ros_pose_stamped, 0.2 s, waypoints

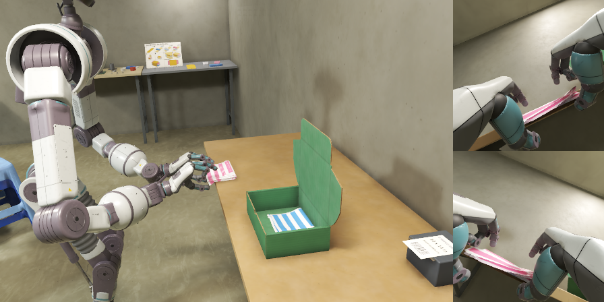R 522 -37 12, 90 19 -40, 41 -1 91, 45, tips 21 13 153, 21 103 155, 9 54 93. L 524 85 -7, 90 -19 -40, -41 0 -91, 46, tips 21 -13 153, 22 -103 154, 9 -55 93. Base. Camera 406 -1452 666, 13 93 -36, 99 -15 -5
right_pose: {position: {x: 0.5221, y: -0.0366, z: 0.0118}, orientation: {x: 0.556, y: 0.626, z: 0.441, w: 0.324}}
right_gripper: {position: 0.0455}
right_thumb: {thumb_x: 0.0211, thumb_y: 0.0130, thumb_z: 0.1531}
right_index: {index_x: 0.0211, index_y: 0.1034, index_z: 0.1546}
right_middle: {middle_x: 0.0086, middle_y: 0.0545, middle_z: 0.0931}
left_pose: {position: {x: 0.5241, y: 0.0853, z: -0.0074}, orientation: {x: -0.553, y: 0.628, z: -0.440, w: 0.325}}
left_gripper: {position: 0.0457}
left_thumb: {thumb_x: 0.0214, thumb_y: -0.0129, thumb_z: 0.1534}
left_index: {index_x: 0.0215, index_y: -0.1034, index_z: 0.1543}
left_middle: {middle_x: 0.0089, middle_y: -0.0545, middle_z: 0.0928}
base: {forward: 0.0000, left: 0.0000, turn_left: 0.000}

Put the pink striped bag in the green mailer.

right_pose: {position: {x: 0.5350, y: -0.0371, z: 0.0124}, orientation: {x: 0.547, y: 0.620, z: 0.451, w: 0.337}}
right_gripper: {position: 0.0457}
right_thumb: {thumb_x: 0.0211, thumb_y: 0.0131, thumb_z: 0.1531}
right_index: {index_x: 0.0208, index_y: 0.1033, index_z: 0.1545}
right_middle: {middle_x: 0.0087, middle_y: 0.0544, middle_z: 0.0934}
left_pose: {position: {x: 0.5404, y: 0.0850, z: -0.0069}, orientation: {x: -0.546, y: 0.623, z: -0.448, w: 0.335}}
left_gripper: {position: 0.0459}
left_thumb: {thumb_x: 0.0212, thumb_y: -0.0122, thumb_z: 0.1533}
left_index: {index_x: 0.0216, index_y: -0.1035, index_z: 0.1543}
base: {forward: 0.0000, left: -0.0001, turn_left: 0.000}
